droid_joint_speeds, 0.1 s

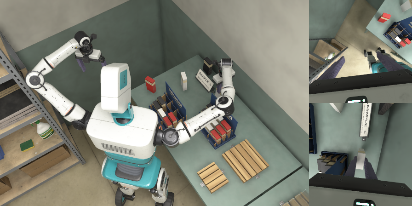R joints 106 50 -117 63 -74 82 -34, 553 -440 135, 0 0 -100, 69 -73 0, 27. L joints -10 138 40 101 -38 98 -143, 347 269 412, 0 0 -100, 0 -100 0, 128. Torso joints 403. Base. Camera -558 -428 1716, 50 20 -84, 25 -96 -8

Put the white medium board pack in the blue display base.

[0.27, -0.17, 0.13, 0.31, 0.04, 0.27, 0.48, 1.00, 0.00, 0.01, 0.00, 0.00, 0.00, 0.00, 0.00, 0.00, 0.000, 0.000, 0.000, 0.00]
